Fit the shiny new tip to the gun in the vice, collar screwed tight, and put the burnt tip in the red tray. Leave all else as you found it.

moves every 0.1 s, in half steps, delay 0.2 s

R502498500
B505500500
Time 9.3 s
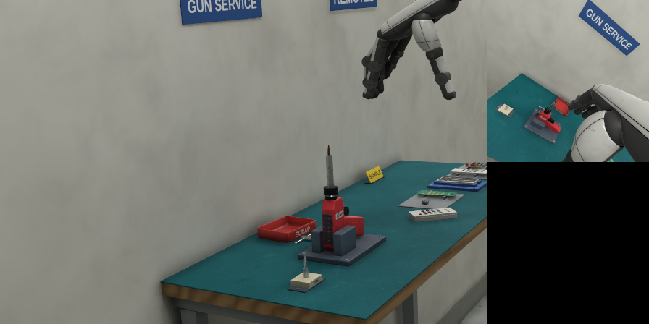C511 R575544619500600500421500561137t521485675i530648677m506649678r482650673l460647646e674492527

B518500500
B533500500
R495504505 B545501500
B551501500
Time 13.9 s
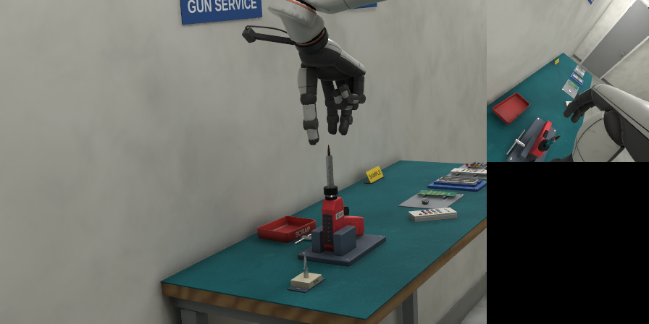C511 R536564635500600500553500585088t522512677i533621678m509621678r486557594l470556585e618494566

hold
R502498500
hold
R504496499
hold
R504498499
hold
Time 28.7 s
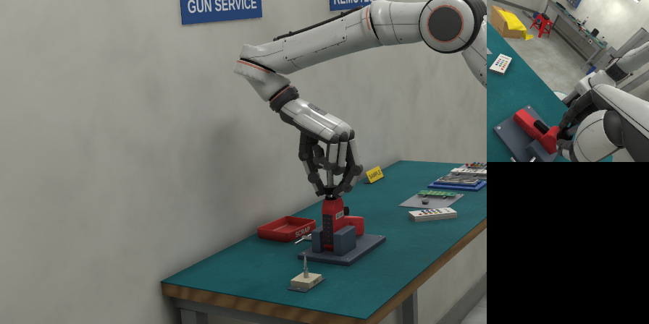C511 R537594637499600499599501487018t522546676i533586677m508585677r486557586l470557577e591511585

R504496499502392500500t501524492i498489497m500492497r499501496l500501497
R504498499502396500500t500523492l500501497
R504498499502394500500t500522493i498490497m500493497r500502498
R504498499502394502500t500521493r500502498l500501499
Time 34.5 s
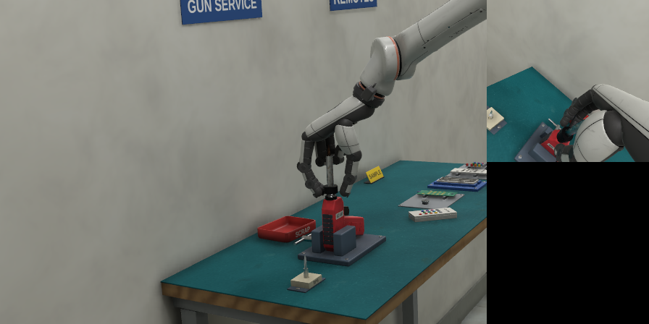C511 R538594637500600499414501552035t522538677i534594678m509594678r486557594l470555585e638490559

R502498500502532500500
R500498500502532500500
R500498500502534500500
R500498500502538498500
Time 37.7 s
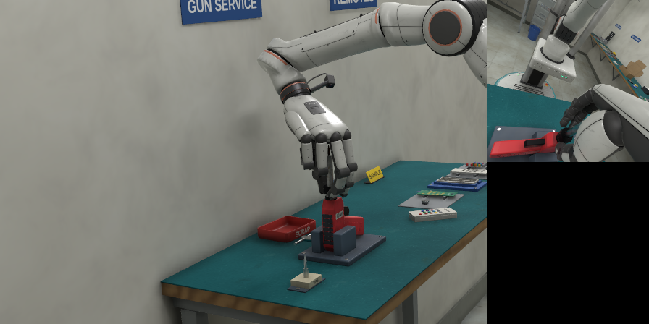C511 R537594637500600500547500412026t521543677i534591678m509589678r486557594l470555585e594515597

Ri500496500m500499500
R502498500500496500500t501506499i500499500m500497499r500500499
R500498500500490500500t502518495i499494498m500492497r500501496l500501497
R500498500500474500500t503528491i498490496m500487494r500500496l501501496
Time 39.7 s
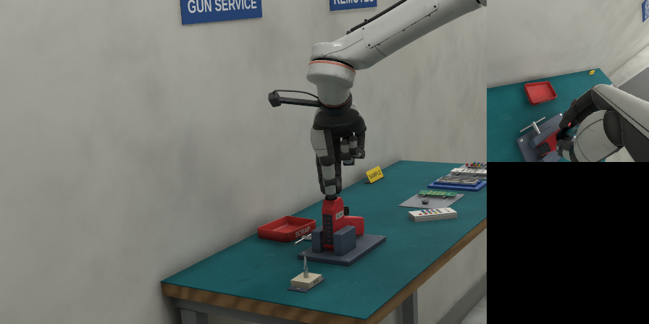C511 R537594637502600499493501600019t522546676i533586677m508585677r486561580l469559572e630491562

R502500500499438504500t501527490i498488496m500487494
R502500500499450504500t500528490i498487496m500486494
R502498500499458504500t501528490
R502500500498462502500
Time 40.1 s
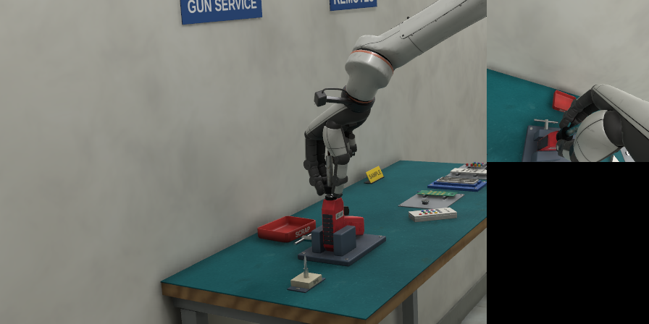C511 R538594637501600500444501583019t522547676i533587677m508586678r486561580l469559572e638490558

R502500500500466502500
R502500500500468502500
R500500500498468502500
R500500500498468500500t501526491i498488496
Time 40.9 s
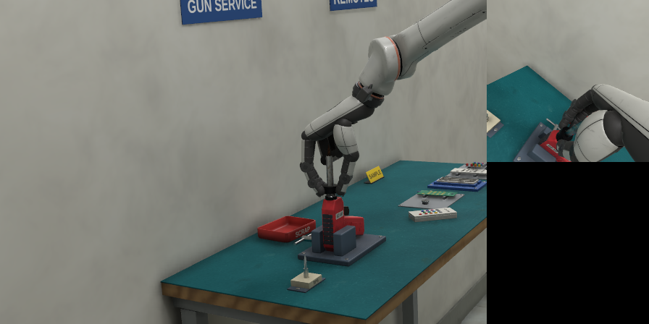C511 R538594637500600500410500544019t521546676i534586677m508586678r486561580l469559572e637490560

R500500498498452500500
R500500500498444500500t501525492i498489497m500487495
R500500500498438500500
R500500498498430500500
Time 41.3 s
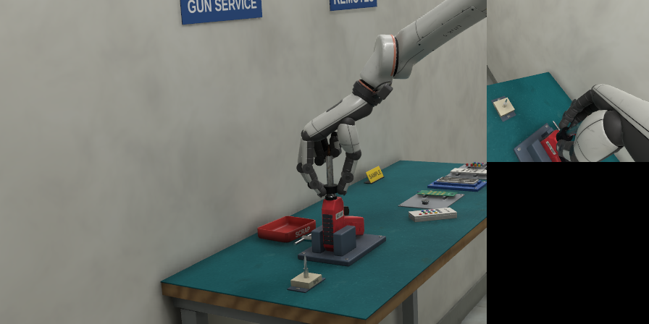C511 R538593637500600501400500508019t521546676i534586677m509586678r486561580l469559572e633491566

R502500498498424500500t501524492i498491497m499488495
R502500500498416498500t501523492i498493497m499489495
R500500500498412498500t501521494i498493498m500490496
R500500500498410498500t500519494i499493498
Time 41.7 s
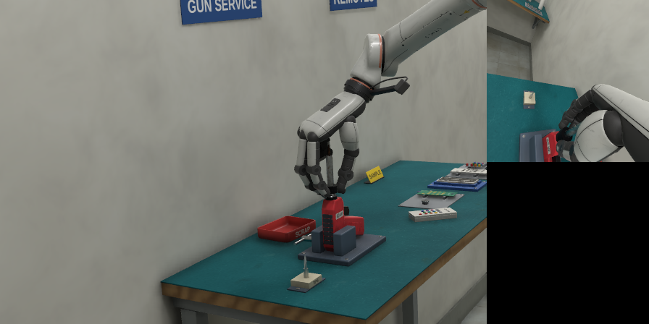C511 R537593637499600502412500453019t521546676i534586677m508586678r486561580l469559572e624495579

R502500498497412496500t500521493i499492497
R502500498497426496500
R502500498497444496500
R502500498497470496500
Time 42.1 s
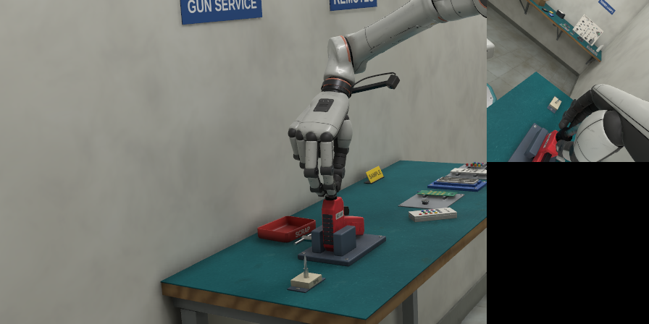C511 R537593637498600501456500410019t521546676i534586677m509586678r486561580l469559572e612503592

Rt500524493i498491498m499489495
Rt501525492m499488495
Ri498491497
Rt500519494i499493497m500491496
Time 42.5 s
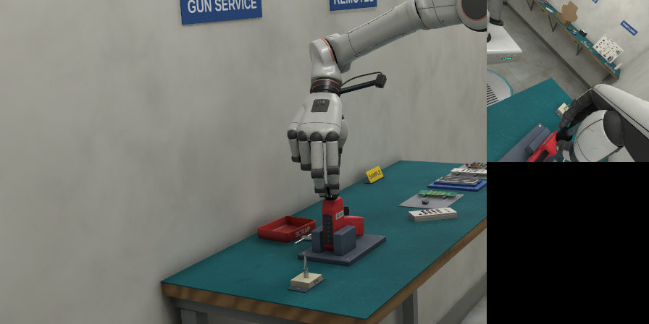C511 R537593637498600500469499405019t521546676i534586677m508585678r486561580l469559572e609505594

Rt500506498i500498499m500497499
Rt500499500i500501500m500501500
R502498498502504498500t500499500i500502500m500502500
R502500498502510498500t500499500i500502500m500502500
R504500499500530500500t500499500i500503500m500503500
R504498499500552500500t500496500i500505501m500507500r500499502l500499502
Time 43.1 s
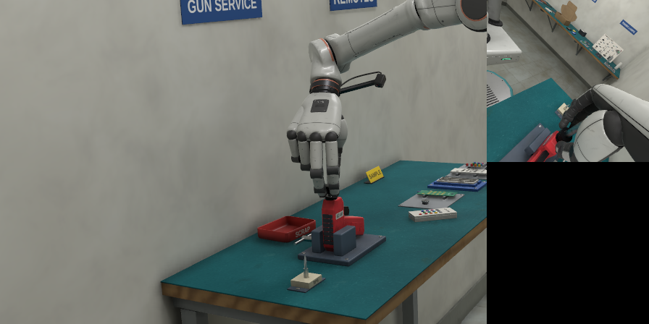C511 R537593637499600500468500405023t521543677i534587677m508587678r486561580l469559572e609505594

R504498499500572500500t500496500r501496504
R504498497502584502500t500497500m501504500r500498508l501497507
R504496497502588502500i500502500r500499506l501499504
R504496497502588502500r500499504l501498508
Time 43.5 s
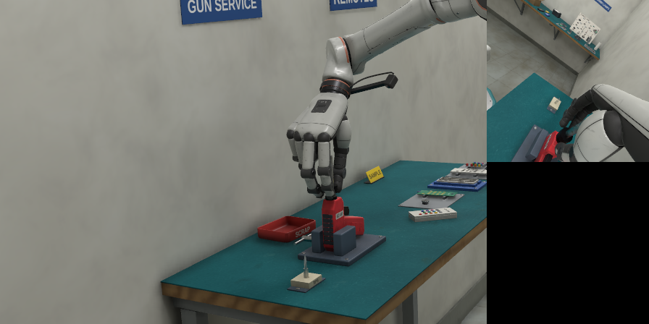C511 R537594637501600499430500428033t521539677i534593678m508593678r486558582l468558574e618498586

R504498499502584502500r500500503l501499506
R504498499504578501500r500500503
R502496498504572501500r500500503
R502496498504564501500r500500503l500500501
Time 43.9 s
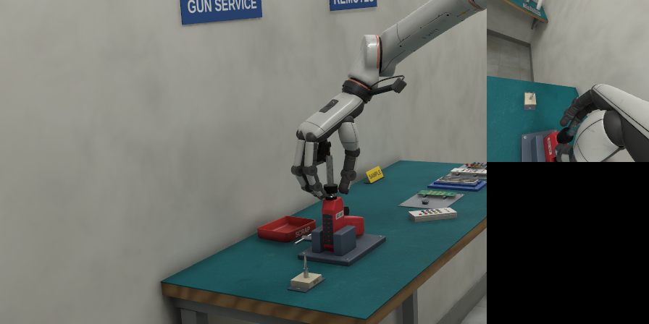C511 R537594637501600498401500484034t521539677i534594678m509594678r486557589l470556583e629492571

R502498498504554501500r500500503
R502498500504548501500r500500503
R502498500504544499500
R502498500502540500500
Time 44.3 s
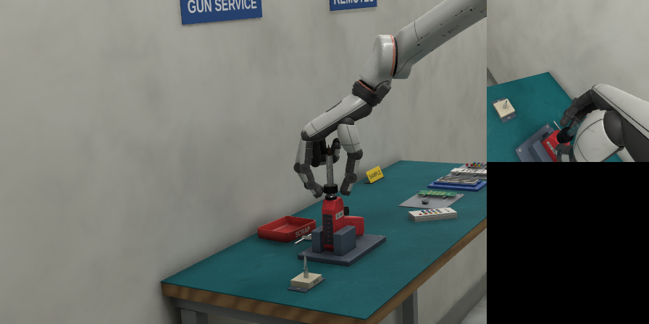C511 R537594637500600499404500530034t521538677i534594678m509594678r486557593l469556584e636491562

R500498498502536500500
R500496500502534500500
R500496500502532500500
R502498500502532500500
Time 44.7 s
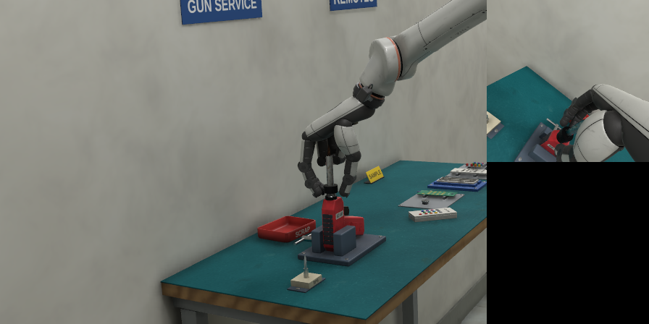C511 R538594637500600499417500556034t521538677i534594678m509594678r486557594l469556584e639490558

R502500500502532498500
R500498500502534498500
R500498500502538500500
R500498500502544500500
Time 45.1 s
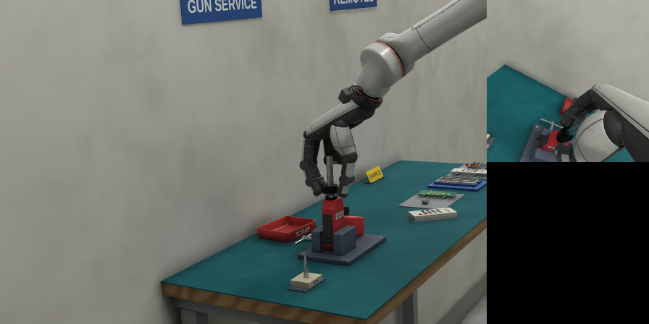C511 R538594637499600499432500573034t521538677i534594678m509594678r486557594l469556584e639490557

R500498500502552498500
R500498500502562498500
R500498500502576498500
R500498502500590498500
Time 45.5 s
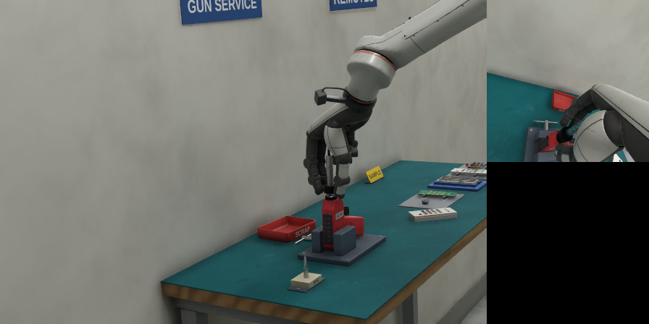C511 R538594637499600499465500594034t521538677i534594678m509594678r486557594l469556584e636490559

R498500502500596498500
R500500500499598496500
R500500500499602496500
R500502500499604496500
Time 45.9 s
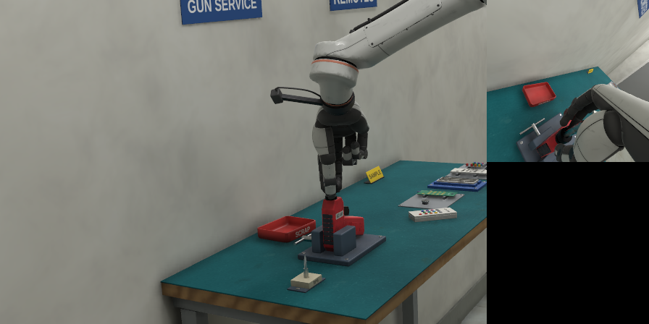C511 R537593637498600500532501595034t521538677i534594678m509594678r486557594l469556584e619493566

R500502500497606496500
R500502498496606499500
R502502498496608501500
R502504500498608500500
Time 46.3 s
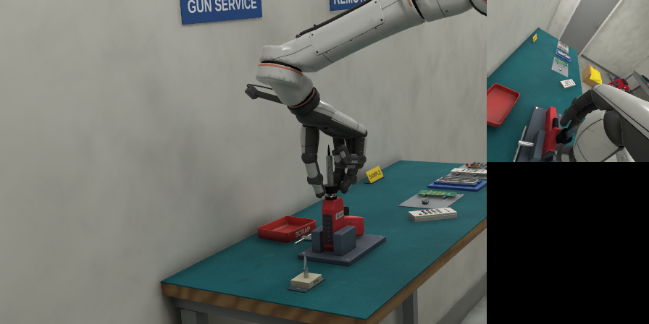C511 R537593637499600501590500544034t521538677i534594678m509594678r486557594l469556584e599503577

R502502500496606499500
R502502500496608501500
R502502502496602503500
R502498500496594503500
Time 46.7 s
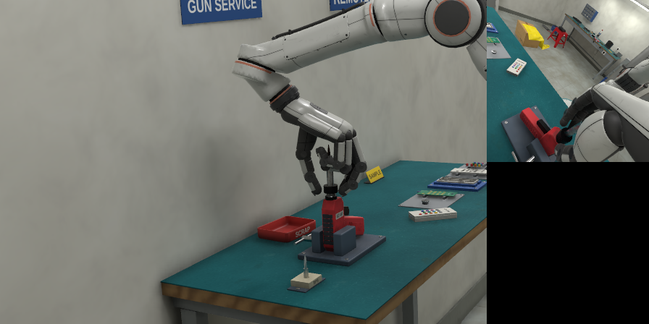C511 R537593637500600501593500464034t521538677i534594678m509594678r486557594l469556584e590514590

R502498500496576503500
R502498500498554502500
R502498498498530502500
hold
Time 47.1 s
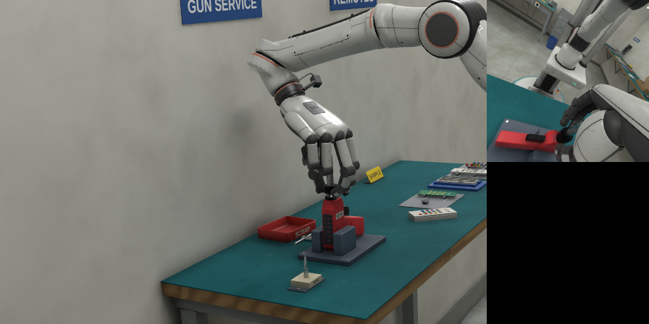C511 R537594637501600501554500416034t521538677i534594678m509594678r486557594l469556584e593516597

hold
hold
Rt500502500i500498500m500498500
R502498500t500505500i500495500m500495500
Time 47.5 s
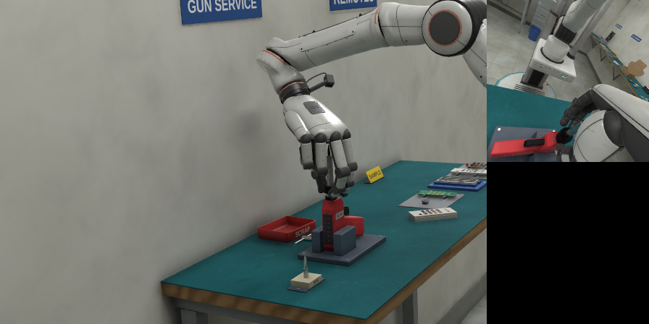C511 R537593637500600500547500412034t521538677i534594678m509594678r486557594l469556584e594515597

Rt500505500
R502498500500500502500t500505500i500495500m500495500
R502498500500498502500t500504500i500495500m500496500
Rt500502500i499499500m500499500l501500500
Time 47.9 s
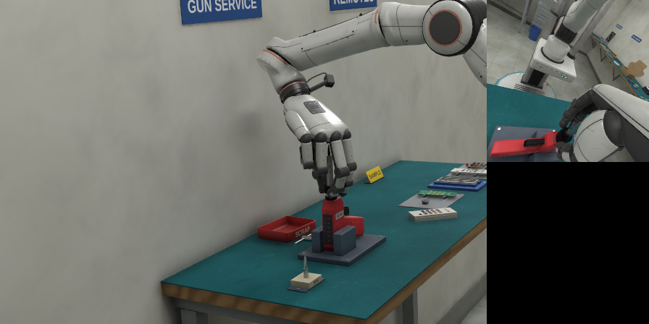C511 R537593637500600500547500412025t521543677i534589678m509589678r486557594l469556584e594515597

R502498500500496500500t501513496i499495498m499495497r500500497l501500498
R502498500500490500500t502524492i498490496m499490495r500500496l501501496
R502498500500474500500t503527490i498488495m499488494r500500496
R502496498500452500500t502527490i498488496m500488495r500500496l501501496
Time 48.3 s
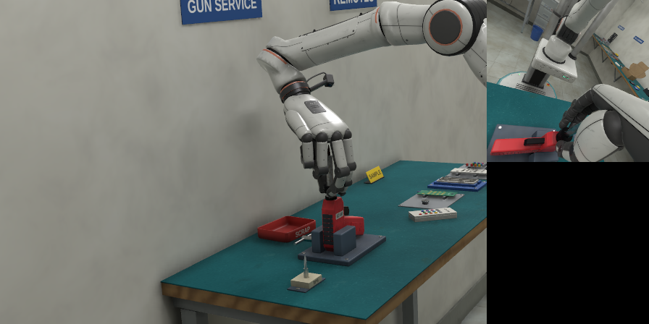C511 R537593637499600500551500414020t522546676i534587677m508587677r486557592l470556582e594515597

R502496498500428500500t502528490i498486496m500486495r500500496l501501497
R502496498502408500500r500500496l501501497
R502496498502398500500r500501496l500501497
R502496498502396498500
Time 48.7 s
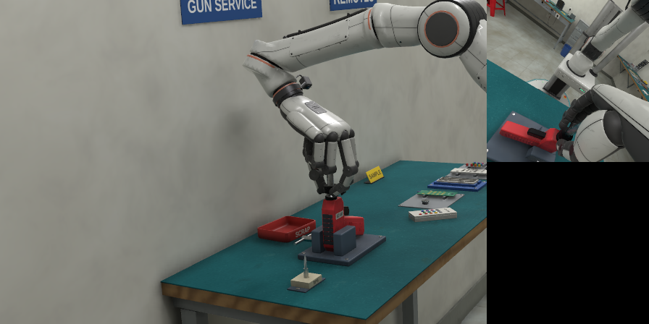C511 R537593637498600499586501450018t522547676i534586678m509586677r486557587l470557578e591514591

R502496500502394498500t502525491i497489496m499488495r499501496l500501497
R504496499504392499500t502523492m499490495r499501496l500501497
R504496499504392501500t501522493i498491497m500490496l500501497
R504496499502392502500t501522493m500491496r500502498
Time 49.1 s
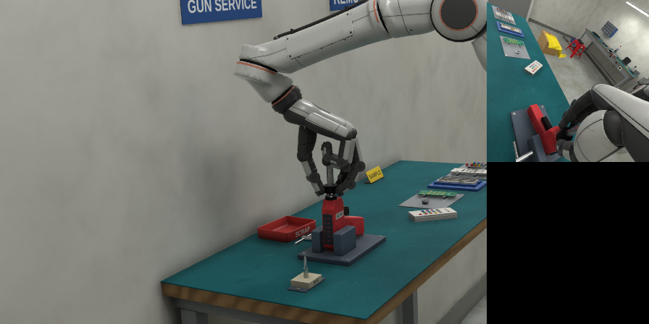C511 R537593637499600499597501526019t522546676i533586677m508585677r486558582l470559574e597505579

R502496500502394500500t501524492i499490497r500502498
R502496500502396502500
R504496499502396502500t502523492r499502499
R504498499503400504500
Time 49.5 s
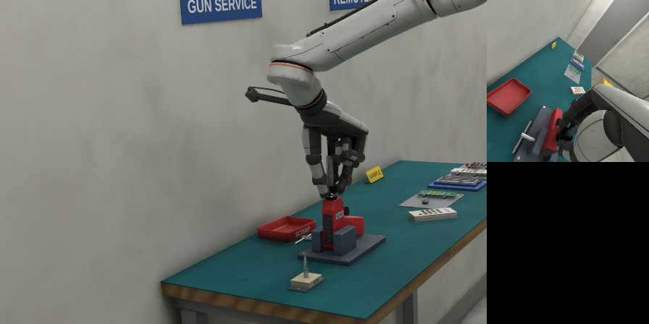C511 R537593637500600499548501588019t521546676i534586677m508586677r486560580l469559573e615495567

R504498499501404504500
R504498499501408504500
R504498499501422504500
R504498499501436504500
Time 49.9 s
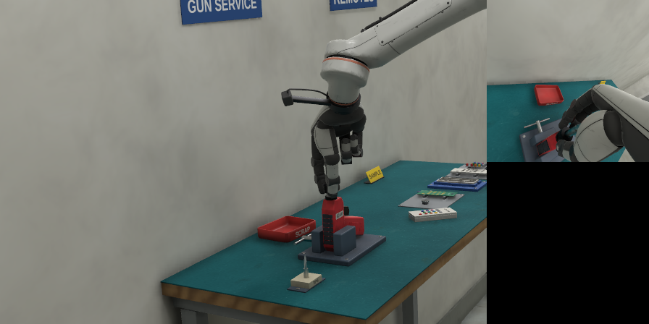C511 R537593637501600500476501597019t522546676i534586677m508586677r485561580l469559572e634491560

R502498502501448504500t501524492i497489496m500489495
R502498502498456502500
R502498500498462502500
R502498500498466502500
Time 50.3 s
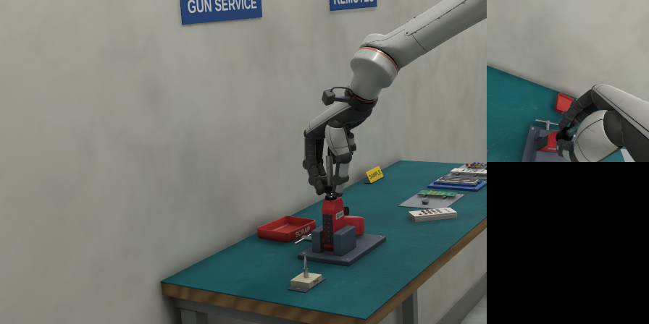C511 R537593637500600500441500581019t522546676i534586678m509586677r485561580l469559572e639490558

R502498502498468502500t502526491i498488496m499488495
R502500502498468502500t502527491i498487496
R502498500498468502500
R502498502498468502500
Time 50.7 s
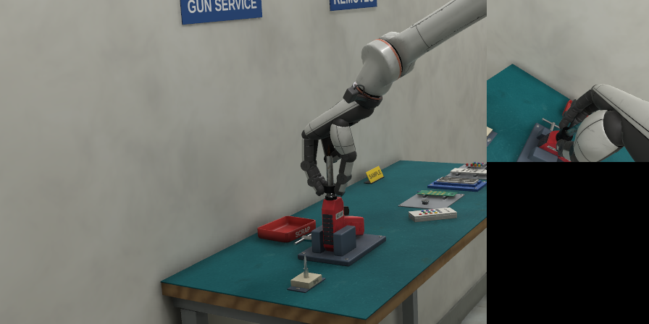C511 R537593637500600500422500562019t521547676i534586677m508586677r485561580l469559572e639490558

R500500502498466502500
R500498500500462502500t501525491
R500498500498458500500
R500498502498452500500t501524492i498489496m500489496
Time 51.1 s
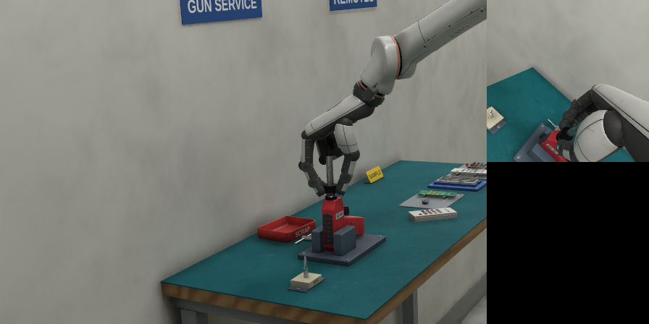C511 R538593637500600501407499536018t521547676i534586678m508586677r485561580l469559572e637490560

R500498502498444500500
R500498500498438502500
R500496502498430500500t501522493i498490497m500490496
R500496500498424500500
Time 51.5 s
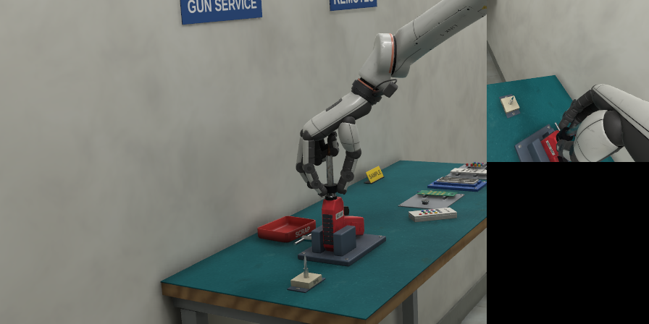C511 R538593637500600501400500502018t521546676i534586677m508586677r485561580l469559572e633491566

R500496500498418500500
R500496500498412498500t501521493m500491496
R500496500498410498500i498491497
R500494500498412498500t501520494
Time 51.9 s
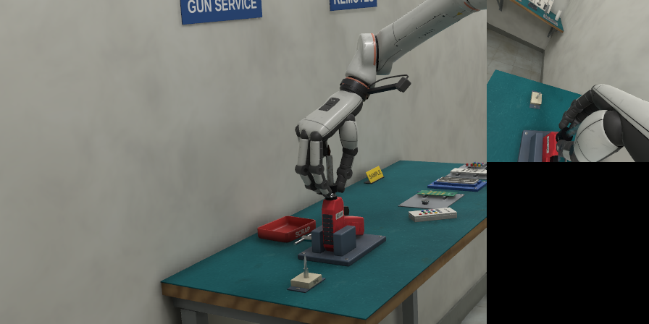C511 R538593637498600502421500439019t521546676i534586678m508586677r485561580l469559572e621497583

R500494500497428496500
R500494500497444496500
R500494498497470496500
R500494498
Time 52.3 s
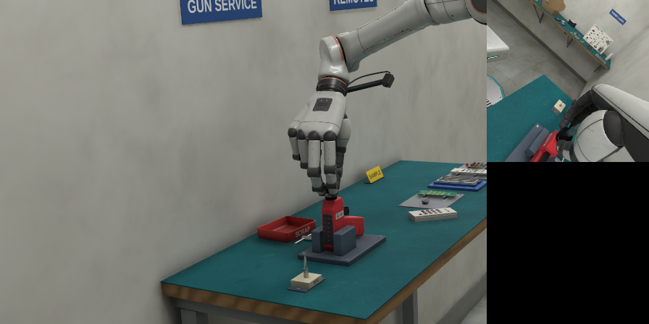C511 R537593637498600500465500406019t521546676i533586678m508586678r485561580l469559572e610504593

R500494498500500498500
hold
Rt500514496i499494498m500494498
Rt500505499i500498499m500498499
R502496498500502500500t500499500i500501500m500501500
R502498498500504500500t500499500i500501500m500501500
R502500500500510500500t500499500i500502500m500502500
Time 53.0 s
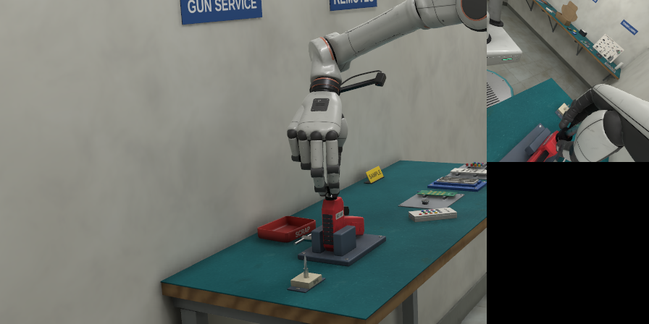C511 R537593637499600500469500405020t521545676i534587678m508586678r485561580l469559572e609505594

R502500500500530500500t500499500i500503500m500503500
R502500500500552500500t500495500i500506500m500506500r500499502l500499502
R504498497500570500500r500500505l500499504
R504498497500584500500r500498505l500498504
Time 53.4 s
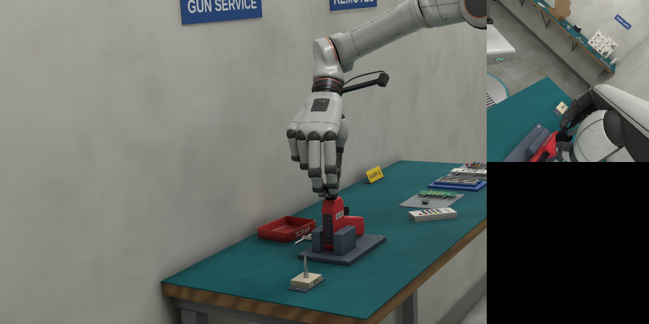C511 R537593637500600500453499412026t521543677i534589678m508589678r485561580l469559573e613502591

R504498497502590502500t500499500m501502500r501496506l501498508
R504498497502588502500r500497506l501498506
R504498497502584502500r500498505l500500504
R502498498504580501500l501500502
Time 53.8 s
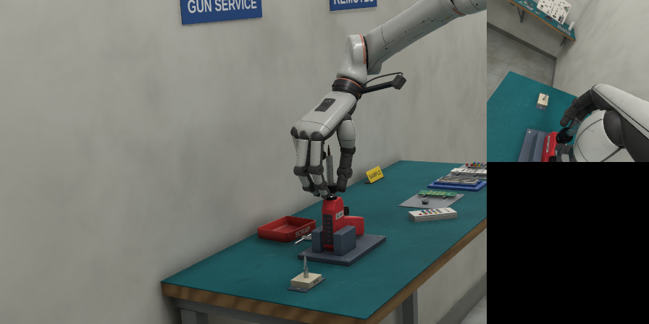C511 R537593637501600499411500455034t521538677i534594678m509594678r486557587l469556580e624494578

R502498498504570501500r500500503l501500502
R502498498504562501500r500500503
R504498497504556501500
R502498498502548502500r500501502l501499501
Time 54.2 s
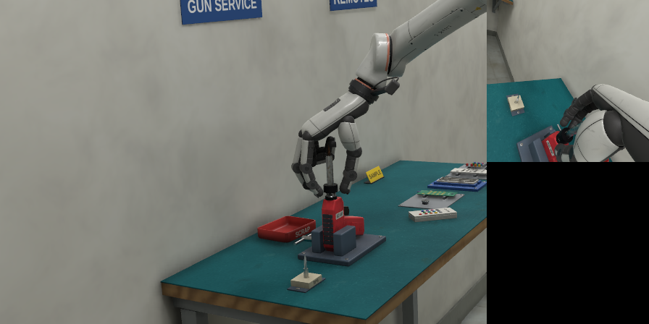C511 R537593637500600499401500511035t521538677i534594678m509594678r486556591l470556583e633491565

R502498500502542502500
R502498500502540500500
R502498498502536500500
R500498498502532500500
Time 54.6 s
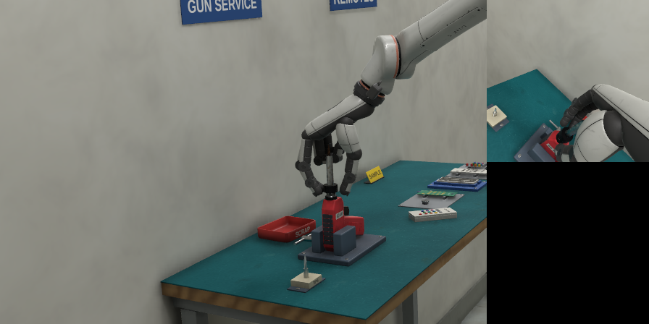C511 R538593637499600499409500541035t521538677i534594678m509594678r486557594l470555585e637490560

R500500500502532498500
R500500500502532498500
R500498500502532500500
R502498500502534500500
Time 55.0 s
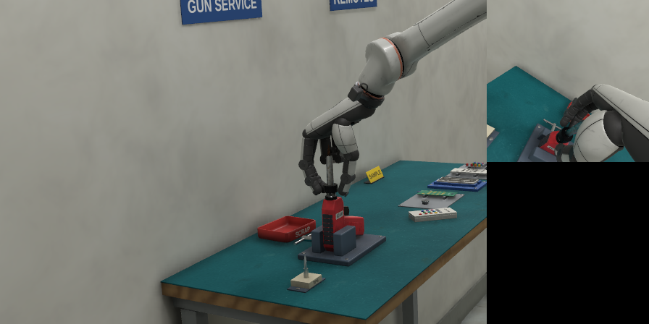C511 R537593637499600499425500566035t521538677i534594678m509594678r486557594l470555585e639490557

R502498500502538498500
R500500500500544498500
R500500500500552498500
R500500500502562498500
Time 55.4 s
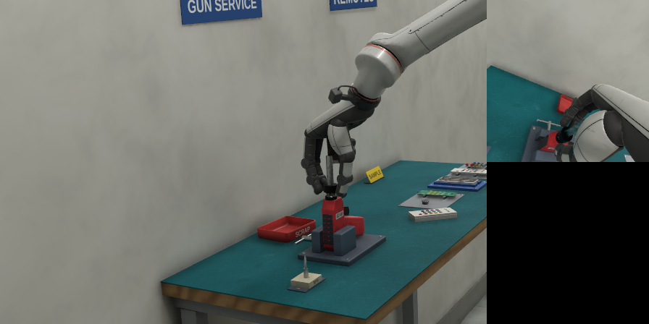C511 R538593637499600499446500584035t521538677i534594678m509594678r486557594l470555585e639490558

R500498500502576498500
R500498500502590498500
R500500500500598498500
R500502500500602498500
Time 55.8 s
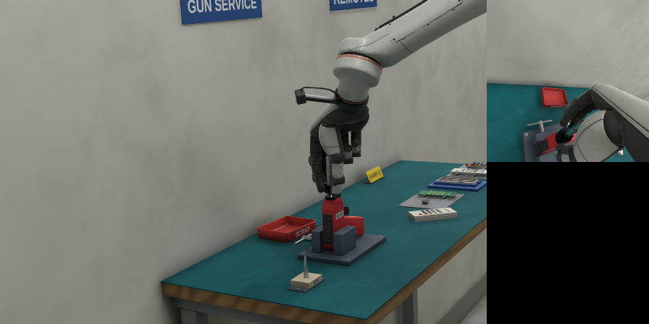C511 R538593637498600500495500600035t521538677i534594678m509594678r486557594l470555585e629491562

R500502500497602496500
R500502500497604496500
R500502500497606496500
R502504498496606499500
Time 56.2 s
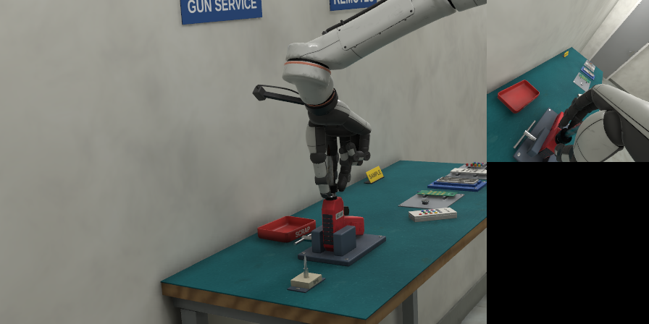C511 R537593637498600501558501581035t521538677i534594678m509594678r486557594l470555585e614495568

R502504498496606499500
R502502500496608501500
R500502500496608501500
R502502500496606501500
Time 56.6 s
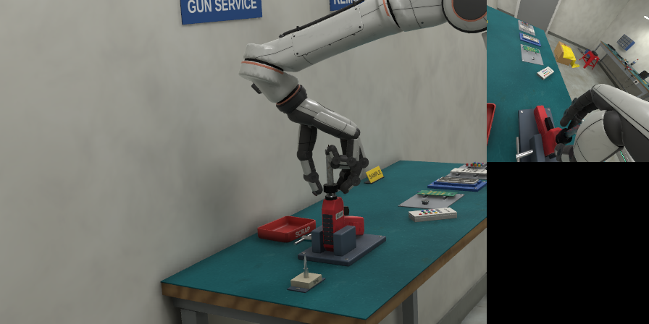C511 R537593637499600502599501515035t521538677i534594678m509594678r486557594l470555585e595506580

R502502500496602503500
R502500500496596503500
R502498498496576503500
R502498498496554503500
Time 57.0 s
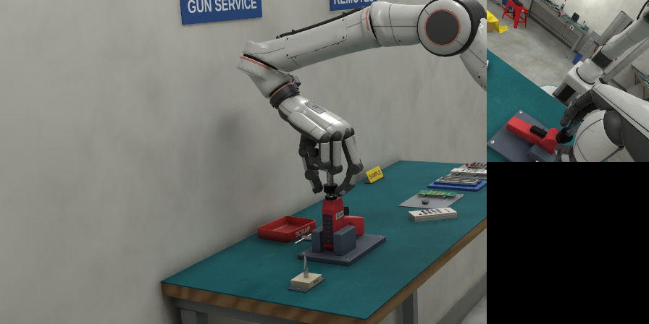C511 R537593637500600502579501439035t521538677i534594678m509594678r486557594l470555585e591515593

R502498498497530505500
hold
hold
hold
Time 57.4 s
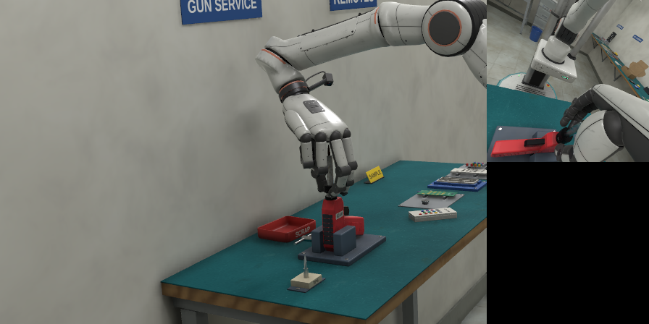C511 R537593637501600500547500411035t521538677i534594678m509594678r486557594l470555585e594515597

Rt500503500i500499500m500498500
R502498500500498500500t500506500i500496500m500495500
hold
R502500498t500505500i500496500m500495500
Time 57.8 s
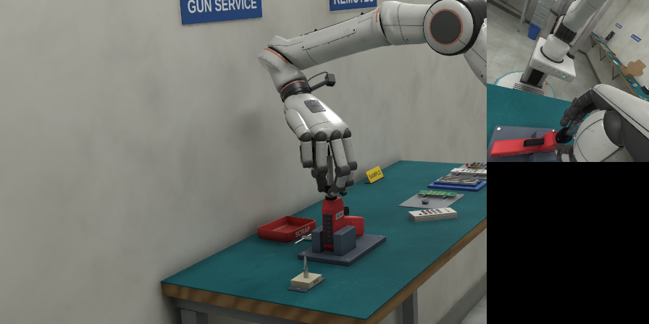C511 R537593637499600500546500411032t521540677i534593678m509593678r486557594l470555585e594515597

Rt500504500i500496500m500495500
R502498498500498500500t500500499i500496500
R502498500500494500500t501506498i500499500m500498499r500500499
R502500500500490500500t502518495i499495498m499493497r500500496l500501497
